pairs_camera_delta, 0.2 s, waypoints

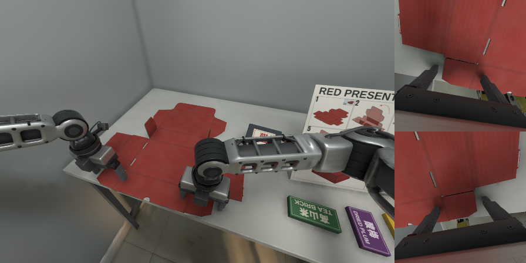R 12 199 445, -6 71 70, 96 24 -16, 100. L -290 138 509, 6 74 67, 96 14 -25, 100. Base. Head 3 43. Camera 466, 0 -73 -69

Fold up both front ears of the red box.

R: position x=-11 y=-1 z=+3 rotation rx=+0.0 ry=-0.1 rz=+0.1 | L: position x=+10 y=+3 z=-1 rotation rx=-0.1 ry=+0.1 rz=+0.0 | base forward=+0 left=+0 turn_left=+0.0
